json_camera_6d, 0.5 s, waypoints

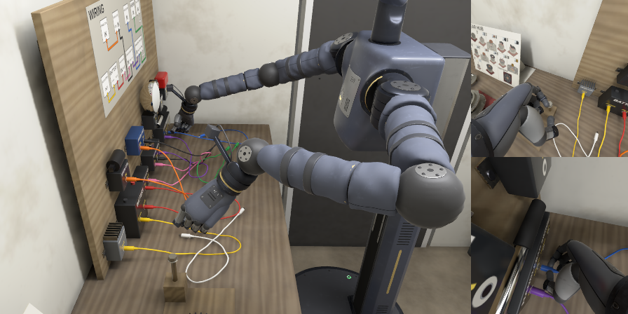R -271 -97 1623, -51 85 11, 6 -9 99, 0, tips 15 35 106, 18 56 109, 7 44 65, -10 42 57, -21 41 52. L -96 134 854, -26 49 84, 71 -49 51, 10, tips 17 -29 106, 17 -65 108, 7 -43 74, -10 -40 66, -21 -39 59. Base. Camera 781, 1 -86 -51
{"right": {"position": [-0.271, -0.097, 1.623], "rotation": [-0.856, -0.517, 0.005, 0.061, -0.090, 0.994], "gripper": 0.000, "thumb": [0.015, 0.035, 0.106], "index": [0.018, 0.056, 0.109], "middle": [0.007, 0.044, 0.065], "ring": [-0.010, 0.042, 0.057], "little": [-0.021, 0.041, 0.052]}, "left": {"position": [-0.096, 0.134, 0.854], "rotation": [-0.656, -0.723, 0.217, 0.709, -0.491, 0.505], "gripper": 0.010, "thumb": [0.017, -0.029, 0.106], "index": [0.017, -0.065, 0.108], "middle": [0.007, -0.043, 0.074], "ring": [-0.010, -0.040, 0.066], "little": [-0.021, -0.039, 0.059]}, "base": [0.000, 0.000, 0.000]}

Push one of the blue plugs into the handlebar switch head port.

{"right": {"position": [-0.287, -0.098, 1.622], "rotation": [-0.856, -0.517, 0.006, 0.062, -0.090, 0.994], "gripper": 0.000, "thumb": [0.021, 0.056, 0.093], "index": [0.023, 0.036, 0.094], "middle": [0.007, 0.045, 0.063], "ring": [-0.011, 0.043, 0.056], "little": [-0.021, 0.042, 0.051]}, "left": {"position": [-0.097, 0.134, 0.854], "rotation": [-0.656, -0.723, 0.217, 0.709, -0.492, 0.505], "gripper": 0.011, "thumb": [0.017, -0.029, 0.106], "index": [0.017, -0.065, 0.108], "middle": [0.007, -0.043, 0.074], "ring": [-0.010, -0.040, 0.065], "little": [-0.021, -0.039, 0.059]}, "base": [0.000, 0.000, 0.000]}
